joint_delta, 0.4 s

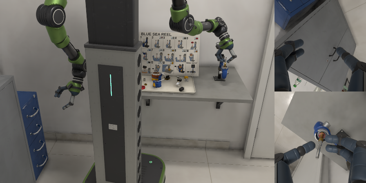R joints 32 11 74 -47 -88 -84, 401 -535 922, -7 -10 -99, 57 82 -12, 19, tips 0 -19 129, 12 18 130, -12 18 131. L joints -16 -46 81 5 -67 85, -82 340 784, -23 66 -71, -54 -70 -47, 72, tips 0 45 145, 12 -44 146, -12 -44 146. Torso joints 824. Base. Camera -1352 -449 1567, 86 23 -45, 26 -97 0

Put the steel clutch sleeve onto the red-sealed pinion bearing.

R499489574499459451499t500500500i500499500m500499500 L500500500500500500501t500500500i500500500m500500500
